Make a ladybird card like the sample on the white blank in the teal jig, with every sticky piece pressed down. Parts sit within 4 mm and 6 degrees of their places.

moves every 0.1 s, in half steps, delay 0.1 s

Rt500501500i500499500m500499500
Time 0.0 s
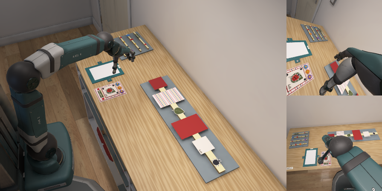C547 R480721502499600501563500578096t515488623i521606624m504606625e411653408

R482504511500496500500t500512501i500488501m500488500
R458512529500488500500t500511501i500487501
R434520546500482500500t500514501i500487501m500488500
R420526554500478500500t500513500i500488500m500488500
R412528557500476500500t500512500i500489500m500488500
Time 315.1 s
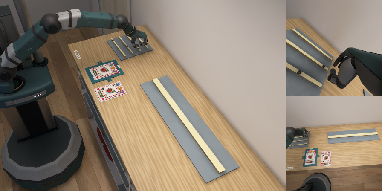C547 R501758588500600500592500539003t517533606i518561608m507544574e395690540

hold
R498498501500500500500
hold
R500500500
R501502502
R495514510500498500500
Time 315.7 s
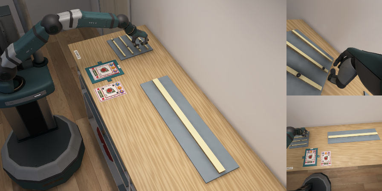C547 R501758588500600500592500539003t517533606i518561608m507544574e395690540

R489526518
R489530518500498500500
R492528515500498500500
R496524509
R497520503
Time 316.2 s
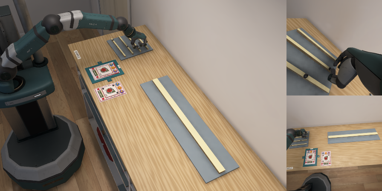C547 R498765592500600500591500541003t517533606i518561608m507544574e396692542

R498512501
hold
R500500500
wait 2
Rt500505500i501495500
hold
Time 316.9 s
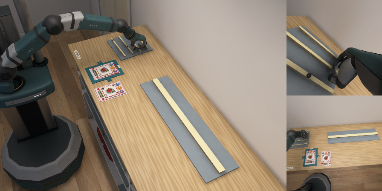C547 R498767593500600500591500541002t518534606i518560608m507544574e396692542

Ri501495500
Rt500497500
Rt500499499i500498499m500500499
Ri500498498m500500497
Rt500501499i500498498
Ri500498499m500500497
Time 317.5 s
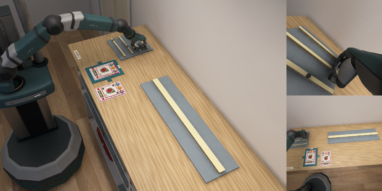C547 R498767593499600500591500541000t517535606i519556607m507544573e396692542

Rm500500497
Rt500502500m500500497
hold
hold
R498476499499500498500
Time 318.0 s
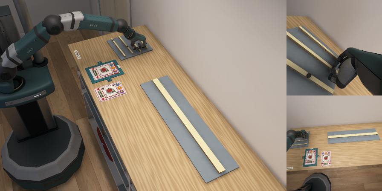C547 R498767593500600500591500541000t517535606i519556608m507544569e396692542

R492454494
R471454479
R450470463
R429486450500502500500
R416494441500504500500
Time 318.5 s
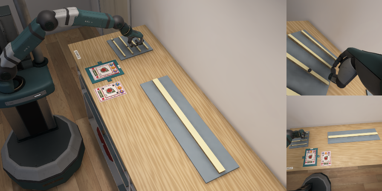C547 R491759587501600500591499541000t517536606i519555608m507544569e386678537

R411500436501504502500
R411500436499504502500
R413500436499504502500
R415500435501506502500t500502499
R413500436501506502500
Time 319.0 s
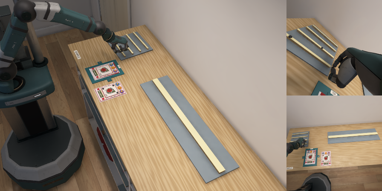C547 R468759570501600500593499537000t517536606i519555608m507544569e368662527

R413500438499506502500
R415500437498506501500
R420500440498506501500
R431500447499506502500
R447500459499506502500
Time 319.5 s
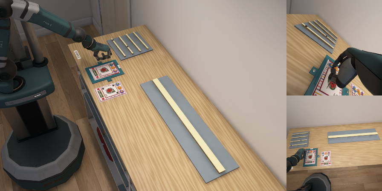C547 R445759554501600500595499532000t517536606i519556608m507544569e349655518

R471500477
R491500490
hold
R502500499
hold
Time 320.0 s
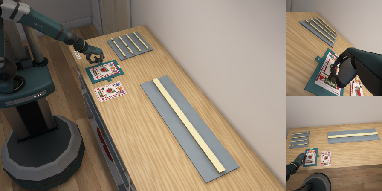C547 R440759550500600500595500530000t517536606i519556608m507544569e345654517

hold
R501520498
R503538497500502500500
R503542497
R501532498
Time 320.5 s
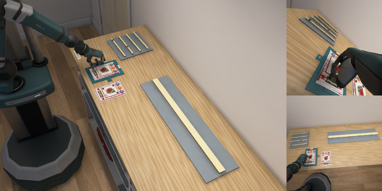C547 R440765550500600500596500529000t517536606i519556608m507544569e349655518

R499526498
R500522500
R500512500
Ri500499500
Rt500501500
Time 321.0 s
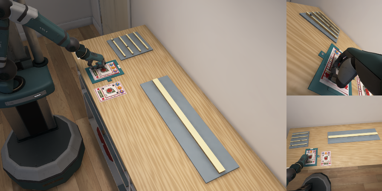C547 R440769549500600500596500529000t517536606i519556608m507544569e353656519

R500500500t500499500i500501500
Rt500497501i500503500
hold
Rt500499500i499503500m500500502
Rm500500504
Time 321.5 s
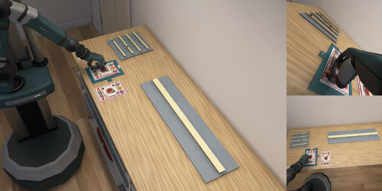C547 R440769549500600500596500529002t517533607i518559608m507544569e353656519

Ri500501500m500500504
hold
R500492500m499500502
R500486500
hold
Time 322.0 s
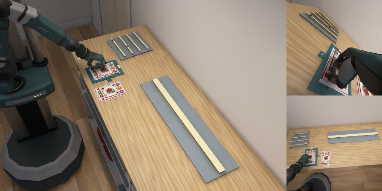C547 R440768549500600500596500529002t517534606i518560608m506544573e352655519

R500496500m500500501
hold
hold
Rt500505500i500495500
R498500501502502499500
Ri500495500
